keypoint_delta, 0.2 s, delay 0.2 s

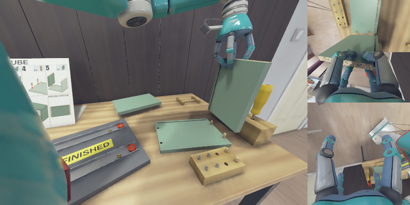R 482 -241 -259, 0 100 0, -70 0 72, 126, tips 0 -73 123, 72 0 123, 0 72 123, -72 0 123. L 246 34 351, 10 97 -23, -75 22 62, 21, tips 0 15 121, 15 0 122, 0 -19 122, -18 0 121. Base. Head 46 26. Camera 288, 0 43 90, 100 0 0

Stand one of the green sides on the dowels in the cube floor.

R500500500i500500500r500500500 L498516504505494484482501502t499484490i475492483m495535473r531492478 B500500500 E500500
